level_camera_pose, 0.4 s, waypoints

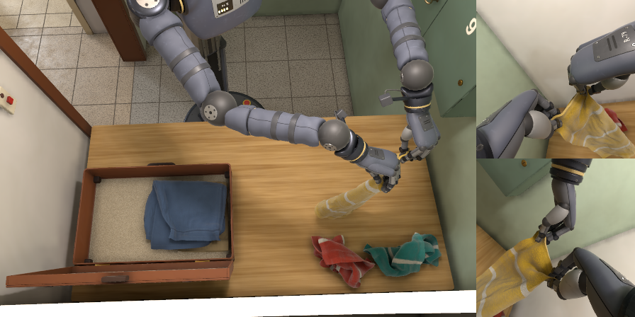R 358 933 288, 26 88 -40, 96 -28 0, 0, tips 18 39 124, 21 54 127, 5 53 127, -12 47 122, -28 49 109. L 429 938 358, -10 97 -23, -46 16 87, 0, tips 15 -44 123, 22 -56 127, 3 -49 126, -12 -47 121, -28 -49 109. Base. Camera 1402, -2 94 35, 100 2 0
R590733322526588460596472500000t500500500i500500500m500500500r500500500l500500500 L607735340490597477454516587000t500500500i500500500m500500500r500500500l500500500 B500500500

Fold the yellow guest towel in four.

R589734321525588460596472499000t504543473i498471485m500484491r500500499 L608735340490597477454516587000t507459473i496532484m503515491
